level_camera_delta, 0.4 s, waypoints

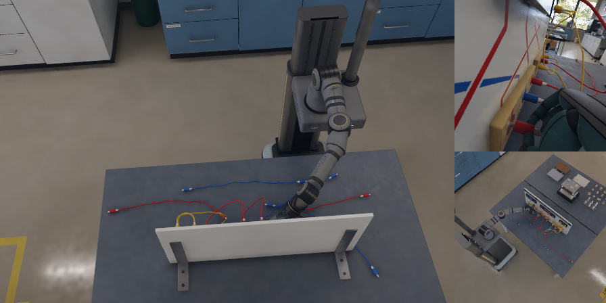R 131 1507 577, -4 83 -56, -100 0 6, 1, tips 11 29 90, 15 48 92, 5 37 53. Base. Camera 1574, -3 84 54, 100 3 0

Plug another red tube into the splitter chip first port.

R505499491494505500499t508527478i507473475m500500500 B500500500
